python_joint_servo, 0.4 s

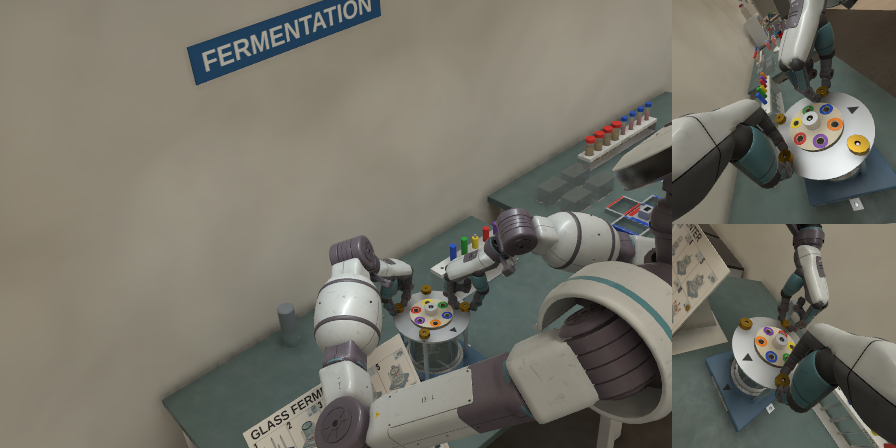R joints 44 36 -45 126 34 -82 28, 560 -40 208, 1 1 -100, 85 52 1, 7, tips 19 39 152, 23 78 154, 9 54 84. L joints 61 37 -50 96 80 -73 -38, 676 81 211, 1 -1 -100, -17 99 -1, 8, tips 21 -39 152, 24 -79 155, 9 -54 81. Torso joints 542. Base. Camera -386 929 1378, 70 -46 -55, -61 -78 -12
right.servo_j([0.772, 0.626, -0.785, 2.196, 0.595, -1.427, 0.495])
right.gripper.move(0.007)
right.move_thumb(0.019, 0.039, 0.152)
right.move_index(0.023, 0.078, 0.154)
right.move_middle(0.009, 0.054, 0.084)
left.servo_j([1.065, 0.644, -0.865, 1.678, 1.400, -1.271, -0.656])
left.gripper.move(0.008)
left.move_thumb(0.021, -0.039, 0.152)
left.move_index(0.024, -0.079, 0.155)
left.move_middle(0.009, -0.054, 0.081)
torso.move(0.542)
base.move(0.000, 0.000, 0.000)

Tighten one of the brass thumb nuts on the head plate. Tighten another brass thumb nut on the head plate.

right.servo_j([0.732, 0.499, -0.801, 2.235, 0.249, -1.720, 0.880])
right.gripper.move(0.000)
right.move_thumb(0.019, 0.038, 0.152)
right.move_middle(0.009, 0.054, 0.083)
left.servo_j([1.147, 0.566, -0.898, 1.505, 1.613, -1.496, -1.127])
left.gripper.move(0.000)
left.move_thumb(0.021, -0.038, 0.153)
left.move_middle(0.009, -0.055, 0.081)
